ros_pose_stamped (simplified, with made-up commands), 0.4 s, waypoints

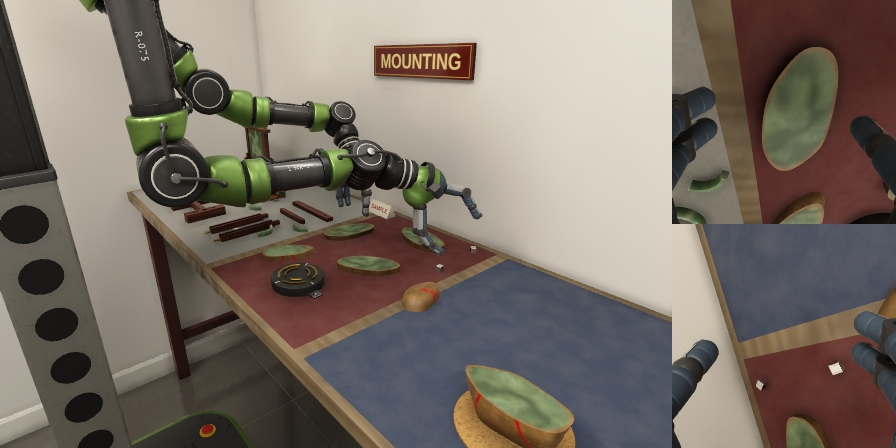R 580 -396 119, 42 -41 -81, -82 21 -54, 92, tips 0 -55 145, 12 54 146, -12 54 147. L 601 -37 70, -4 -4 -100, -12 -99 5, 92, tips 0 55 145, 12 -54 147, -12 -54 147. Base. Camera -94 -930 480, 53 76 -38, 81 -59 -4
right_pose: {position: {x: 0.5798, y: -0.3962, z: 0.1193}, orientation: {x: -0.551, y: 0.774, z: -0.306, w: 0.056}}
right_gripper: {position: 0.0920}
right_thumb: {thumb_x: 0.0000, thumb_y: -0.0549, thumb_z: 0.1453}
right_index: {index_x: 0.0115, index_y: 0.0543, index_z: 0.1463}
right_middle: {middle_x: -0.0115, middle_y: 0.0542, middle_z: 0.1465}
left_pose: {position: {x: 0.6013, y: -0.0369, z: 0.0698}, orientation: {x: 0.998, y: -0.060, z: -0.017, w: 0.023}}
left_gripper: {position: 0.0919}
left_thumb: {thumb_x: 0.0000, thumb_y: 0.0552, thumb_z: 0.1452}
left_index: {index_x: 0.0115, index_y: -0.0535, index_z: 0.1468}
left_middle: {middle_x: -0.0115, middle_y: -0.0541, middle_z: 0.1469}
base: {forward: 0.0000, left: 0.0000, turn_left: 0.000}

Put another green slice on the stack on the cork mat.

right_pose: {position: {x: 0.6510, y: -0.2727, z: 0.0648}, orientation: {x: -0.609, y: 0.791, z: -0.049, w: -0.001}}
right_gripper: {position: 0.0924}
right_thumb: {thumb_x: 0.0000, thumb_y: -0.0551, thumb_z: 0.1453}
right_index: {index_x: 0.0115, index_y: 0.0544, index_z: 0.1462}
right_middle: {middle_x: -0.0115, middle_y: 0.0536, middle_z: 0.1462}
left_pose: {position: {x: 0.6009, y: -0.0367, z: 0.0698}, orientation: {x: 0.998, y: -0.060, z: -0.017, w: 0.023}}
left_gripper: {position: 0.0928}
left_thumb: {thumb_x: 0.0000, thumb_y: 0.0554, thumb_z: 0.1452}
left_index: {index_x: 0.0115, index_y: -0.0536, index_z: 0.1468}
left_middle: {middle_x: -0.0115, middle_y: -0.0552, middle_z: 0.1467}
base: {forward: 0.0000, left: -0.0001, turn_left: 0.000}
